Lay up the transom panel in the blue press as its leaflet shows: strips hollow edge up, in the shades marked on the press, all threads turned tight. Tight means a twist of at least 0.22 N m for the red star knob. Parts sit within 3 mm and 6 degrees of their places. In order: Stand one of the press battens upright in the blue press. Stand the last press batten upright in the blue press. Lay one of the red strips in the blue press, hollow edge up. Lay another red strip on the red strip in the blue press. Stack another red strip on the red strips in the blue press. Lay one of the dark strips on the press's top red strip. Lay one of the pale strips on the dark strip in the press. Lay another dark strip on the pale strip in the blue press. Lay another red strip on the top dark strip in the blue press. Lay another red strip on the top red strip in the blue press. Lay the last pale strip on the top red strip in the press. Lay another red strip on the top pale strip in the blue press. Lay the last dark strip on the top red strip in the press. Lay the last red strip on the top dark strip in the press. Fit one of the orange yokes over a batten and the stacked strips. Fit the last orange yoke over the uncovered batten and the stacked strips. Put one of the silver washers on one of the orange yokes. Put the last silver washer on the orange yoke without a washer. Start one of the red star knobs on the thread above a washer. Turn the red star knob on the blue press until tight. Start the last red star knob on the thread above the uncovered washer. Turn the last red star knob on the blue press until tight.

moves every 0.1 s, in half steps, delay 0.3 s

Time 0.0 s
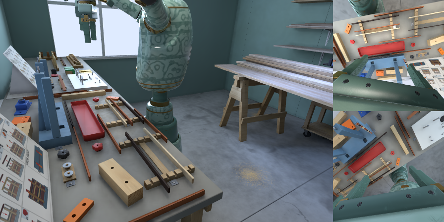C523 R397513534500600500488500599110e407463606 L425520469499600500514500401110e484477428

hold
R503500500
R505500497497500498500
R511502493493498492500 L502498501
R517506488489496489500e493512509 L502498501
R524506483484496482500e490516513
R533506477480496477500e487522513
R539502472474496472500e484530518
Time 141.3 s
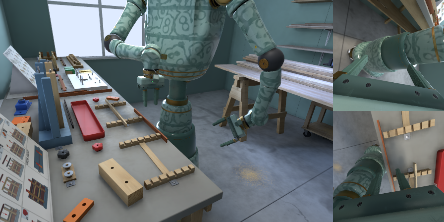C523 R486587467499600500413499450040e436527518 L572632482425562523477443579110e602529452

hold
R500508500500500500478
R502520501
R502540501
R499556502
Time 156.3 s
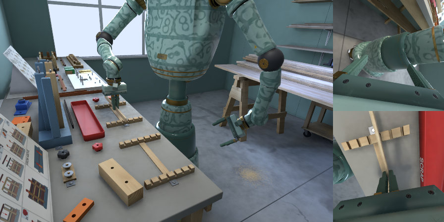C523 R440602492500600501413500451005e415525555 L572632482425562523477443579110e602529452

R437416466
R435416467
R433418465
R433418465
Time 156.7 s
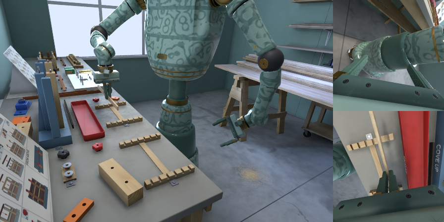C523 R431586487500600501413501451005e408518554 L572632482425562523477443579110e602529452

R433418465
R433416465
R436416465
R436418465
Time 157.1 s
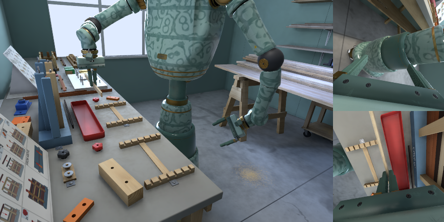C523 R417569480500600501413501451005e402509550 L572632482425562523477443579110e602529452

R433420463
R431424461
R428430459
R426440458
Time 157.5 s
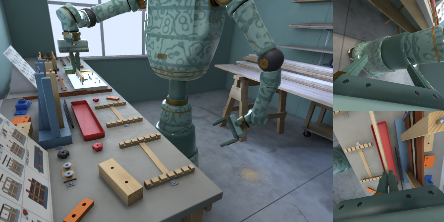C523 R403551472501600501413501451005e398498544 L572632482425562523477443579110e602529452

R426462455
R432490457
R453516469494500501500
R476532481492502501500
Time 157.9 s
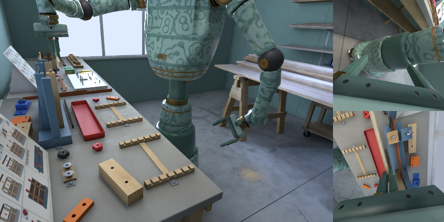C523 R388537463501600501413502451005e397490535 L572632482425562523477443579110e602529452

R491538493493502499500
R498532499496500499500
R499524504
R498518506
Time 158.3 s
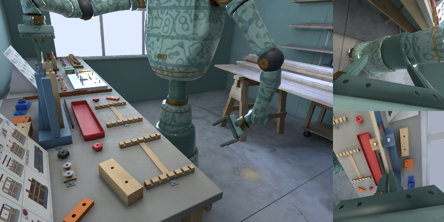C523 R379541457502600498413501452005e400489527 L572632482425562523477443579110e602529452

R497514508502500501500
R498514506503500502500
R496512505505500504500
R495512506506500502500
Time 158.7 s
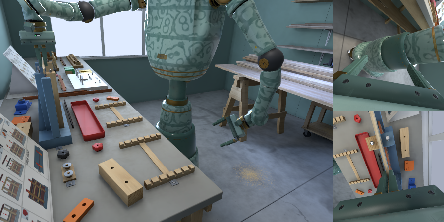C523 R379546457502600497413500451005e401492528 L572632482425562523477443579110e602529452

R495508506
R497506508502500501500
hold
hold
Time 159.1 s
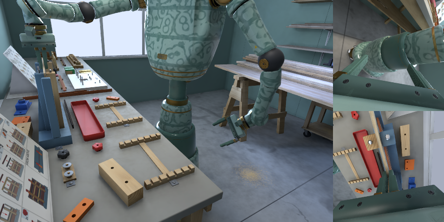C523 R379548457501600500413501451005e402493526 L572632482425562523477443579110e603529452

hold
R495502506
R496502505
R499504502
R500512500
R500538500500500500500
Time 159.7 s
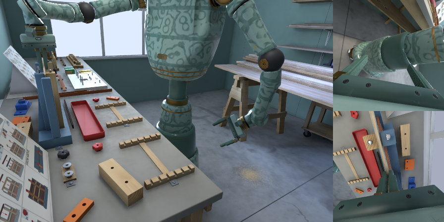C523 R379548457500600501413500451005e402493526 L572632482425562523477443579110e602529452

R500562500
R500568500
R502560501
R500544503
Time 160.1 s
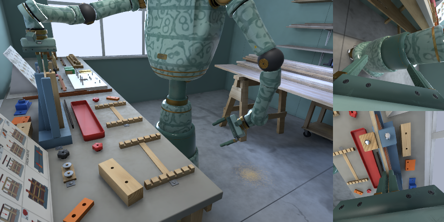C523 R379553457500600501413501451005e403494525 L572632482425562523477443579110e602529452

R500526500
R500514500
R500508500
hold
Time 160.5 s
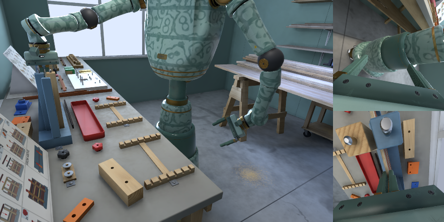C523 R379565457500600500413500451005e406499523 L572632482425562523477443579110e602529452

hold
R500500500500500500500
hold
hold
hold
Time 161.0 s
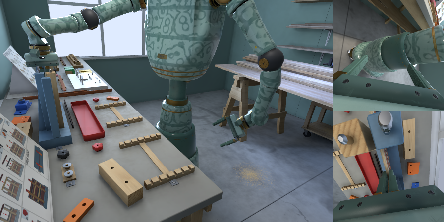C523 R379565457500600500413500451005e407500523 L572632482425562523477443579110e602529452

hold
hold
hold
hold
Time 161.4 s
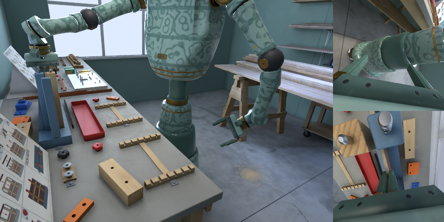C523 R379565457500600500413500451005e407500523 L572632482425562523477443579110e602529452

R500500500500500500513
hold
hold
hold
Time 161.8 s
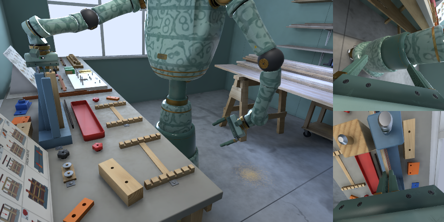C523 R379565457500600500413500451005e407500523 L572632482425562523477443579110e602529452

hold
hold
R502496501
R502490501502500501500
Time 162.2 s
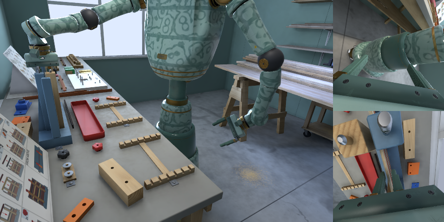C523 R379566457500600500413500451018e407500523 L572632482425562523477443579110e602529452

R505476504
R512462507500500500522
R534460519
R555466533
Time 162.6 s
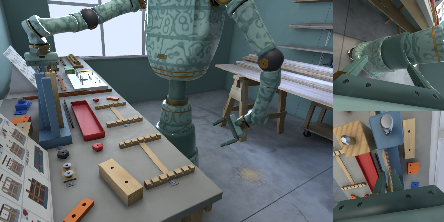C523 R379564457500600501413500451018e406500523 L572632482425562523477443579110e602529452

R571476548500502497500
R572486557500506497500
R550502569501514498500
R520516582501524498500
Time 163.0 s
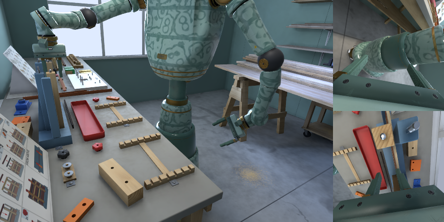C523 R388557462499600500413499451040e402499531 L572632482425562523477443579110e602529452

R492528591501532498500
R478534597501538498500
R472536600501540498500
R471534599501538498500
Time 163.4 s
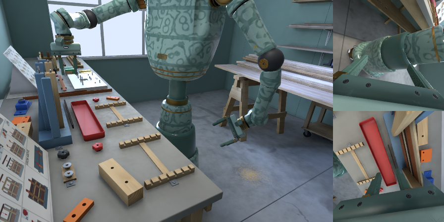C523 R396558477499600500407499463040e398500547 L572632482425562523477443579110e602529452

R471534599501538498500
R471534599501540498500
R471536599501540498500
R472534597500538500500
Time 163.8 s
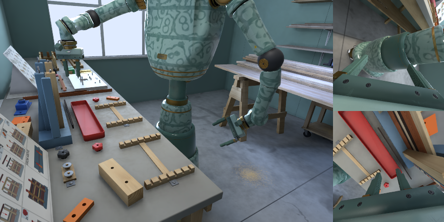C523 R390565498500600500400500490040e397499567 L572632482425562523477443579110e602529452

R473534596500538500500
R472534597500538500500
R471534599500538500500
R471534599502540501500
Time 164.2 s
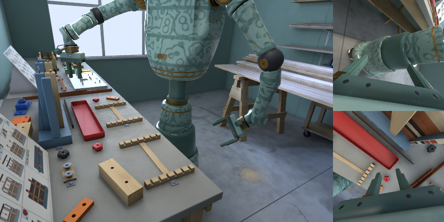C523 R384573519500600500402500519040e399495583 L572632482425562523477443579110e602529452

R472534597502540501500
R472534597500538500500
R472534597500538500500
R472534597500538500500
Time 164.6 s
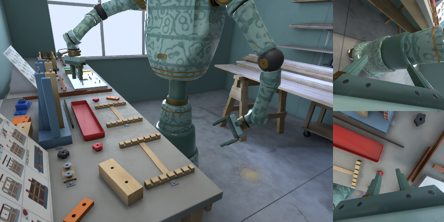C523 R377580539500600501411500546040e402489594 L572632482425562523477443579110e602529452

R472534597500540500500
R472534597500540500500
R472530590500536500500
R477526578502530501500
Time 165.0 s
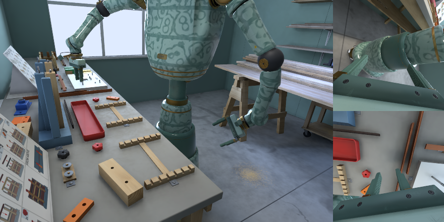C523 R371587560500600501428500569040e404484600 L572632482425562523477443579110e602529452

R485518555502520501500
R494510531500512500500
R497504510
hold
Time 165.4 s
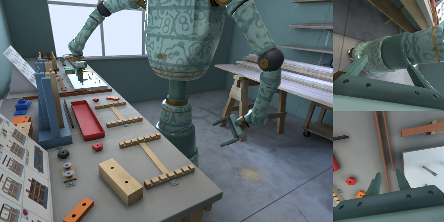C523 R366594577501600501447500585040e405484602 L572632482425562523477443579110e602529452

hold
hold
hold
R500506500500500500478
R500518500
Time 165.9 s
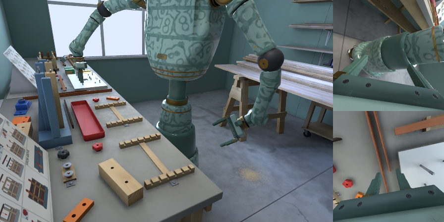C523 R365595580501600500450500587040e406485602 L572632482425562523477443579110e602529452

R500538500
R499554502
R499556502
R500550500
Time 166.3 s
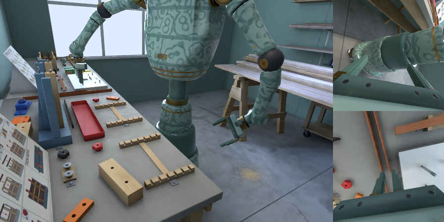C523 R365597580501600500450500587018e406486602 L572632482425562523477443579110e602529452

R500542500
R500534500
R500524500
R500514500
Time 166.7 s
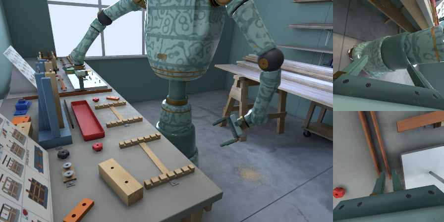C523 R365609580501600500450500587018e406496598 L572632482425562523477443579110e602529452

hold
hold
R500500500
hold
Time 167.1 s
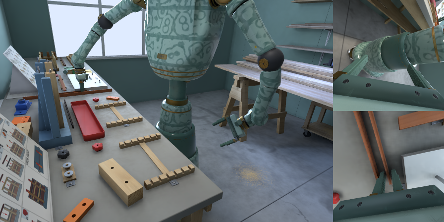C523 R365613580501600500450500587018e408502595 L572632482425562523477443579110e602529452

R500500500500500500482
hold
hold
hold
hold
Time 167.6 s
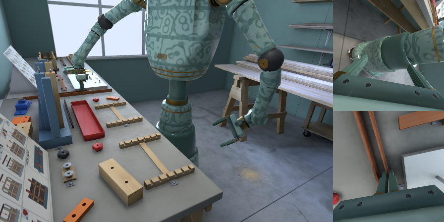C523 R365613580501600500450500587005e408502595 L572632482425562523477443579110e602529452

hold
R500494500
R500486500
R500468500
R498450499500498500500
R493436492502494501500
R487430485502488501500
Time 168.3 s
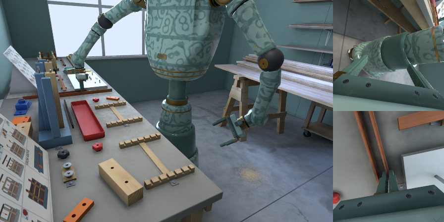C523 R365612580501600501450500587005e407501595 L572632482425562523477443579110e602529452

R473422473503480502500
R462418465503472505500
R455414457505466507500
R452414455505464507500
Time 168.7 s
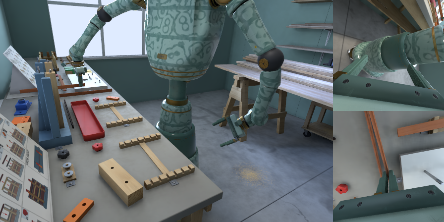C523 R363600578499600502446498584005e406490600 L572632482425562523477443579110e602529452

R450414453507464508500
R451414452507464508500
R454414451505462507500
R458416450503462505500
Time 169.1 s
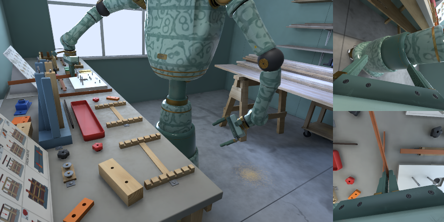C523 R355582570494600504428493569005e404483601 L572632482425562523477443579110e602529452

R472418442498462503500
R489422433491464498500
R504424424487462495500
R517428417482460491500
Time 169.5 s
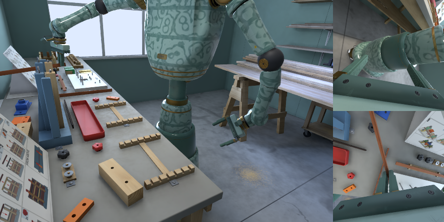C523 R345564560488599505412487547005e402480599 L572632482425562523477443579110e602529452

R522430413479460488500e488494480
R524430414479462488500e487498477
R524428414479462488500
R524430414480460487500
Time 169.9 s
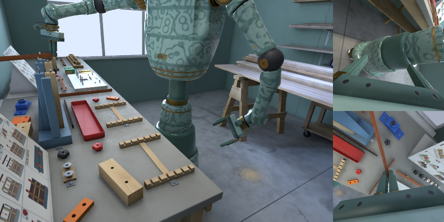C523 R345547544491599494402493521005e401479597 L572632482425562523477443579110e602529452

R524438414486460489500
R524454414492462494500
R523486416506464502500
R519516418519466512500
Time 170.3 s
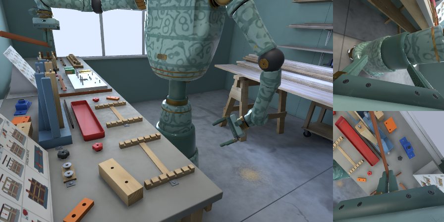C523 R350532526504597478400503492005e398480590 L572632482425562523477443579110e603529451

R516540421528468517500
R514548427531472519500
R509550449526480518500
R505546471519488515500
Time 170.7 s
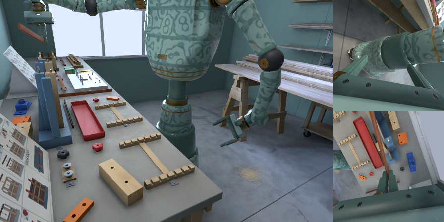C523 R355529508510598483406503466005e393484574 L572632482425562523477443579110e603529451

R503540490511496509500
R501530498
R501522498
R504516495
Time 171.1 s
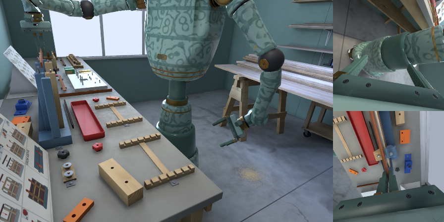C523 R357539497499600503413501451005e393489558 L572632482425562523477443579110e603529451

R505516494498500499500
R504518495497500498500
R505520494497500498500
R505518494496500499500
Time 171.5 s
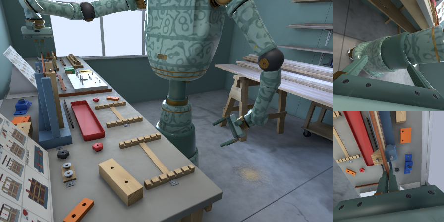C523 R357544496498600505413500451005e394491556 L572632482425562523477443579110e603529451

R505512491
R505506491498500499500
hold
hold
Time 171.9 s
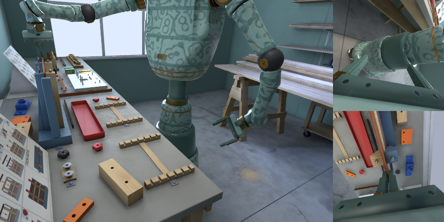C523 R357548496499600502413500451005e394493557 L572632483425562523477443579110e603529451

hold
R505498494
R504500495
R502508497
R502520501
R502542501
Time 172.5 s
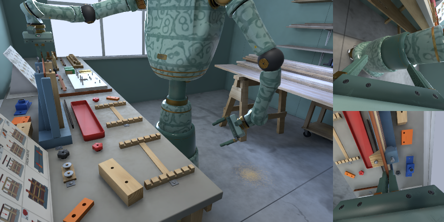C523 R357548496500600501413501451005e394493557 L572632483425562523477443579110e603529451

R500558500
R500552500
R502534501
R502516501
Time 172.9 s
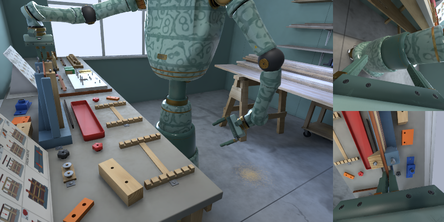C523 R357553496500600501413501451005e395495557 L572632482425562523477443579110e603529451

R500508500
hold
hold
R500500500500500500500
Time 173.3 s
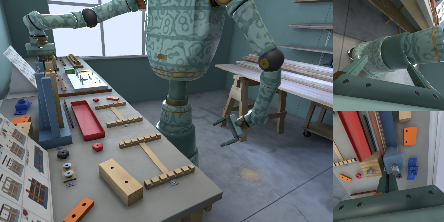C523 R357561496500600501413500451005e396498556 L572632482425562523477443579110e603529451

hold
hold
hold
hold
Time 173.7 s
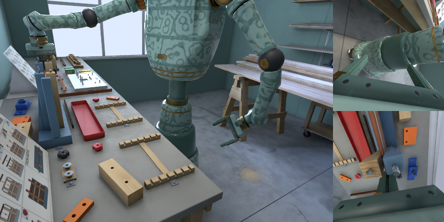C523 R357561496499600502413500451005e396499556 L572632482425562523477443579110e603529451

R500500500500500500500
hold
hold
hold
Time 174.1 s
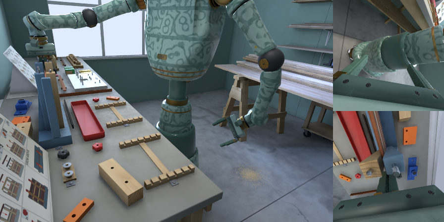C523 R357561496499600502413500451005e396498556 L572632482425562523477443579110e603529451

R500500500500500500513
hold
hold
hold
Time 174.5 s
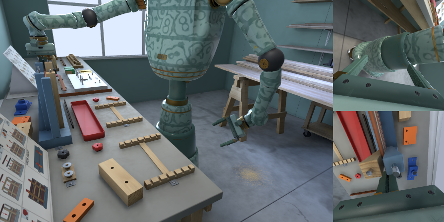C523 R357561496499600502413500451005e396499556 L572632482425562523477443579110e603529451

hold
hold
hold
R500496500498500499500
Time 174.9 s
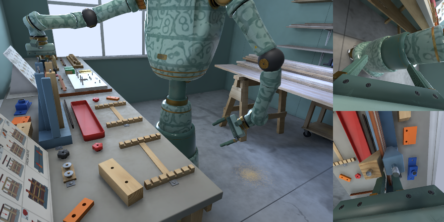C523 R357561496499600502413500451018e396499556 L572632482425562523477443579110e603529451

R502490501
R502470501
R503448502502500501522
R513430505
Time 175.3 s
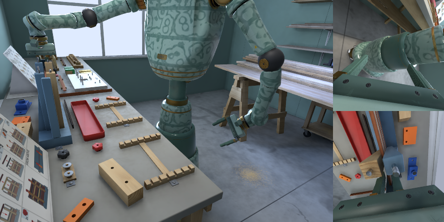C523 R357561496500600502413500451018e396498556 L572632482425562523477443579110e603529451

R525422514
R535426527
R542444540
R542488556
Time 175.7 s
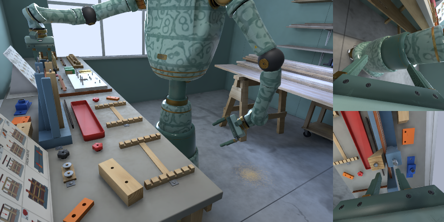C523 R358551497499600502413500451040e395495559 L572632482425562523477443579110e603529451

R540530569
R535558576500500497500
R530570575
R515580562
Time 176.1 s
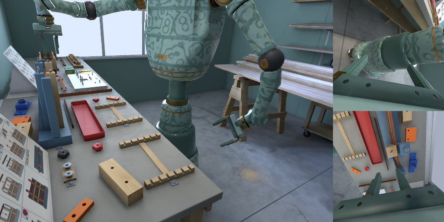C523 R366541505498600502413499451040e394489571 L572632482425562523477443579110e603529451

R497588549
R478596534
R466602524
R461604520
